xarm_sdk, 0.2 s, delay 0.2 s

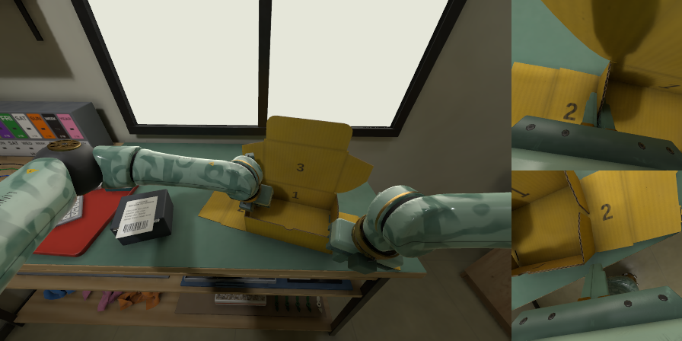R 471 -104 49, 24 15 -96, -5 -98 -17, 0. L 610 116 19, 50 -4 -86, -8 -100 1, 3. Base. Head 14 38. Camera 216 21 458, 76 19 -62, 24 -97 0
right.set_servo_cartesian([471.1, -103.8, 49.1, -170.1, -13.5, -5.3])
right.set_gripper_position(0)
left.set_servo_cartesian([609.8, 116.5, 19.0, 179.7, -30.3, -4.1])
left.set_gripper_position(22)
base.move(0.0, 0.0, 0.0)
head.move(14.0, 38.0)

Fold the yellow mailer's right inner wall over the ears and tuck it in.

right.set_servo_cartesian([496.0, -191.2, 35.5, -171.8, -10.3, -4.9])
right.set_gripper_position(32)
left.set_servo_cartesian([610.6, 116.7, 7.1, 179.5, -32.3, -3.9])
left.set_gripper_position(34)
base.move(-0.1, 0.1, 0.0)
